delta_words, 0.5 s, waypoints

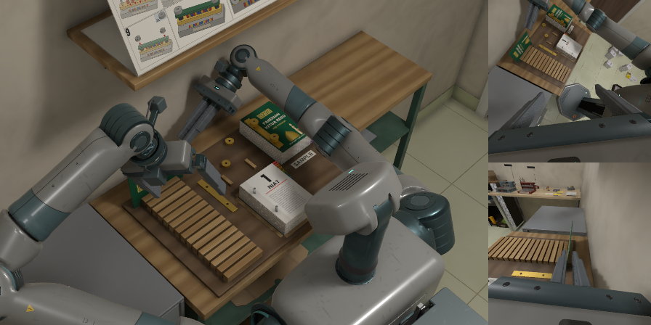R -93 1373 1325, -58 50 -64, -70 10 71, 13. L -61 1094 913, 37 89 26, 93 -33 -18, 128. Base. Camera 1512, 3 74 67, 100 -5 0

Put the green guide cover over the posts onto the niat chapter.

R left 28 down 26 near 34 tipaway 1 cw 1 L right 0 tipaway 0 B500500500
